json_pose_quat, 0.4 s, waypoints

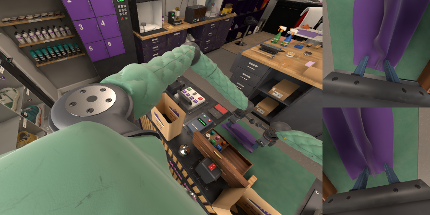R 823 -45 906, 0 0 -100, 100 -7 0, 45. L 824 154 906, -1 0 -100, -100 7 1, 45. Base. Head 55 50. Camera 114 64 1695, 36 53 -77, 82 -57 -1
{"right": {"position": [0.823, -0.045, 0.906], "rotation": [0.000, 0.730, 0.683, 0.000], "gripper": 0.045}, "left": {"position": [0.824, 0.154, 0.906], "rotation": [0.003, 0.683, -0.731, -0.003], "gripper": 0.045}, "base": [0.000, 0.000, 0.000], "head": [0.959, 0.872]}

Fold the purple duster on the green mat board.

{"right": {"position": [0.834, -0.045, 0.906], "rotation": [0.000, 0.730, 0.684, 0.000], "gripper": 0.060}, "left": {"position": [0.835, 0.153, 0.906], "rotation": [0.001, 0.683, -0.730, -0.002], "gripper": 0.060}}
